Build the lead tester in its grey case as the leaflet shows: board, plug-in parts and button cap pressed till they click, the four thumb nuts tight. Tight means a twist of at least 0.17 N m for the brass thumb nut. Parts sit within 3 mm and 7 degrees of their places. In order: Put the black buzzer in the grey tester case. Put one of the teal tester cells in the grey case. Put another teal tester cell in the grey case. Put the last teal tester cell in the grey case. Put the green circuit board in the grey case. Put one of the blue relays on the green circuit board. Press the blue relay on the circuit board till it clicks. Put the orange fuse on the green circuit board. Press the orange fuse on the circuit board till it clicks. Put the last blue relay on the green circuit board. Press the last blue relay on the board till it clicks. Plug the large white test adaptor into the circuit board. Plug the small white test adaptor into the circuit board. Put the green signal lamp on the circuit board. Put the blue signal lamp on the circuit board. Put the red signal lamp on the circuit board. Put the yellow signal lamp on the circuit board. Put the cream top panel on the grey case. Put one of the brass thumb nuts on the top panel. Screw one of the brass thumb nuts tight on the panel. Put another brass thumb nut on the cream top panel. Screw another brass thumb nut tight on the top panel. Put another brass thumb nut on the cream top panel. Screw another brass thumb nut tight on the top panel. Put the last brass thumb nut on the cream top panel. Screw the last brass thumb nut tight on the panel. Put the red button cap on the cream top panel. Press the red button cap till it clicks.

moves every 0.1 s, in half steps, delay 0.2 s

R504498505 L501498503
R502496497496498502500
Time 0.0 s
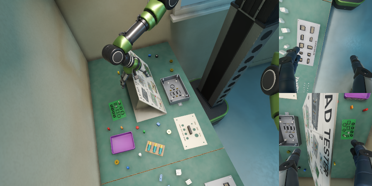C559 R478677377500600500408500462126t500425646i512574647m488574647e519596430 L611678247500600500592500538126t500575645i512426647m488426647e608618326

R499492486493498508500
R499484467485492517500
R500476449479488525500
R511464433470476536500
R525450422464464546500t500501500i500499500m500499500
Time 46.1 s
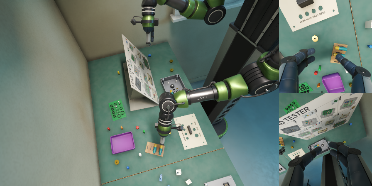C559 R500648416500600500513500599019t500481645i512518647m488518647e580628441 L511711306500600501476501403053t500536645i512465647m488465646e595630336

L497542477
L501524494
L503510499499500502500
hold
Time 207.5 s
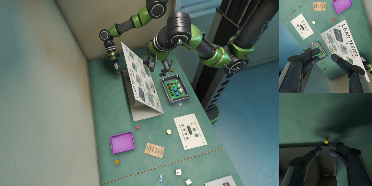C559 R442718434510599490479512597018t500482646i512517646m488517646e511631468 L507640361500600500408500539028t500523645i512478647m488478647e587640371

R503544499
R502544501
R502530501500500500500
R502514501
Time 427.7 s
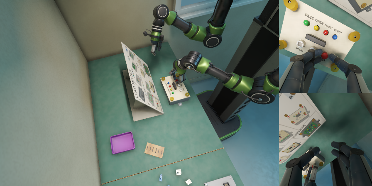C559 R510690442500600500542500591029t500476645i512523646m488523647e593672446 L541717403495600494442502582018t500518646i512483646m488483646e628672349

L502490501t500501500
L502482501501500498500
L501474498506500494500
L502474497511500490500
L508480486511500490500
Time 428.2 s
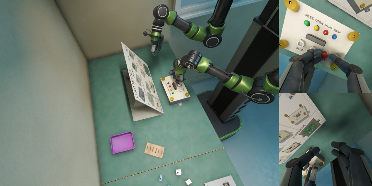C559 R510690442500600500542500591029t500476645i512523646m488523647e593672446 L541716403495600495442502582019t500519646i512483646m488483646e627672349

L516490477
L522498471
L520502474
L515508483
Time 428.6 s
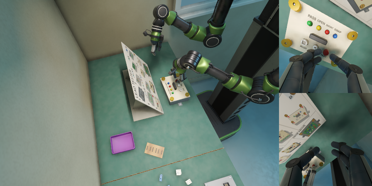C559 R509690442500600500542500591029t500476645i512523646m488523647e593672446 L542713401500600500442500582020t500519646i512483646m488483646e629672348

L508512491
L503516499
L499516502
L499516502
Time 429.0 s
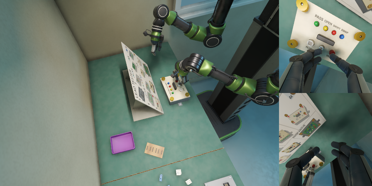C559 R510690442500600500542500591029t500476645i512523646m488523647e593672446 L544714398501600500442500582020t500519646i512482646m488483646e631672347

L502518501
Lm500499500
Lt500504502
L502514497
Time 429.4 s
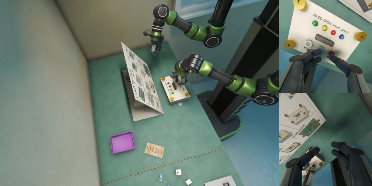C559 R510690442500600500542500591029t500476645i512523646m488523647e593672446 L543715399500600501442499582016t500516644i512482646m488483646e631672347

Lt500506503
hold
L504510498t500507503
L504492498t500508503
L503470490t500508503
L505446461t500508503
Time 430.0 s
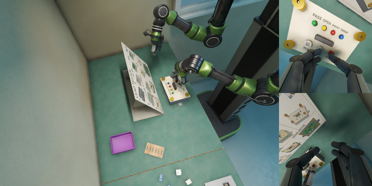C559 R510690442500600500542500591029t500476645i512523646m488523647e593672446 L544715399500600501442499582018t500517645i512482646m488482646e631672347

L506428422t500505500i500495500m500496500
L512434386t500507499i500490501m500490501
L513444364t500505498m500491500
L512454354t500503499
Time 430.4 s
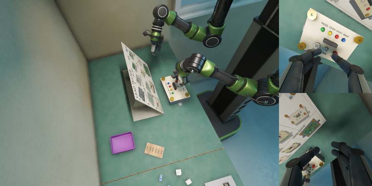C559 R509690442500600500542500591029t500476645i512523646m488523647e593672446 L544705388500600500442500582031t500526647i512478646m488478646e633672346

L511460351498498499500i500497500
L511462351m500499500
L513464352
L512464354497498501500
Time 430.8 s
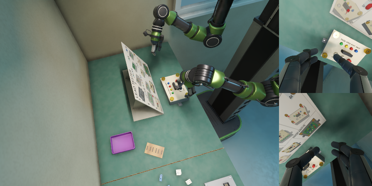C559 R510690442500600500542500591029t500476645i512523646m488523647e593672446 L546698363500600501442499581040t500529646i512472647m488472646e637672345

L511464360
L509470382
L508476412498500499500
L507486448
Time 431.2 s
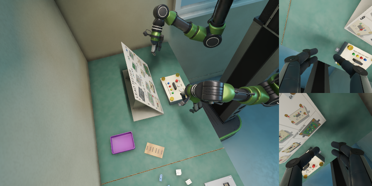C559 R510690442500600500542500591029t500476645i512523646m488523647e593672446 L547692339500600501441499581040t500529646i512472647m488472646e634672344

hold
hold
hold
hold
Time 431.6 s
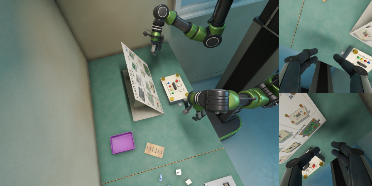C559 R510690442500600500542500591029t500476645i512523646m488523647e593672446 L548690333500600500441500581040t500529646i512472647m488472646e632672344

hold
L500500500
hold
L500500500
hold
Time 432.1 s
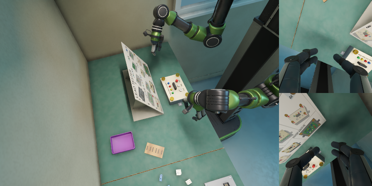C559 R510690442500600500542500591029t500476645i512523646m488523647e593672446 L548690333500600500441500581040t500529646i512472647m488472646e631672344

hold
hold
hold
hold
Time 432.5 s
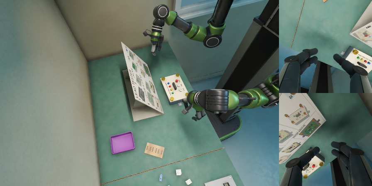C559 R510690442500600500542500591029t500476645i512523646m488523647e593672446 L548690333500600500441500581040t500529646i512472647m488472646e631672344

hold
hold
hold
hold
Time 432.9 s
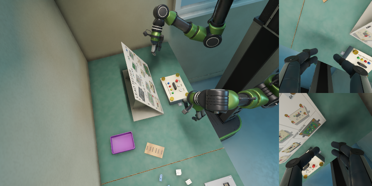C559 R510690442500600500542500591029t500476645i512523646m488523647e593672446 L548690333500600500441500581040t500529646i512472647m488472646e631672344

done
